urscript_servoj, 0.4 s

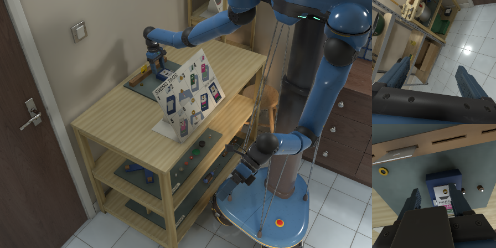R joints 89 45 34 -1 -88 -6, 89 -770 74, -2 15 -99, -99 -14 0, 60. L joints -2 10 117 7 -73 109, 635 170 308, 81 -15 -57, -58 -34 -74, 94. Torso joints 775. Base. Camera 1245 651 1380, -50 -52 -69, -70 71 -4
servoj([1.5470, 0.7879, 0.5962, -0.0175, -1.5380, -0.1110]) # right
rq_move(93) # right
servoj([-0.0348, 0.1826, 2.0478, 0.1256, -1.2740, 1.9076]) # left
rq_move(0) # left
set_torso([0.775])
set_base([0.000, 0.000, 0.0000])

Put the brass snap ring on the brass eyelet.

servoj([1.4143, 0.7854, 0.5975, 0.0049, -1.3938, 0.0185]) # right
rq_move(139) # right
servoj([-0.0340, 0.1813, 2.0501, 0.1266, -1.2745, 1.9071]) # left
